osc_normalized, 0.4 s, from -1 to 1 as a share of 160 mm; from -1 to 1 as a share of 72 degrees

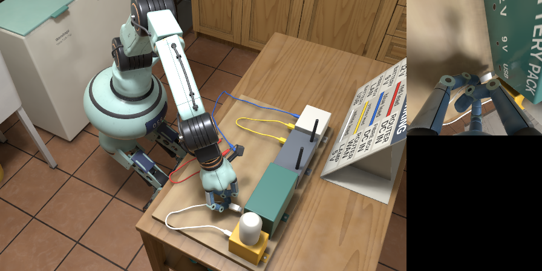R 521 -326 910, 32 -1 -95, 67 -70 23, 9, tips 0 1 138, -18 -10 95, -9 12 137. Base. Camera 767 -814 1825, -35 55 -76, 86 51 -3

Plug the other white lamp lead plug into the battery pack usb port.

[0.010, -0.002, -0.005, 0.000, 0.000, 0.000, 0.88, 0.000, 0.000, 0.000, 0.000, 0.000, 0.000, 0.000, 0.000, 0.000, 0.000, 0.000, 0.000]
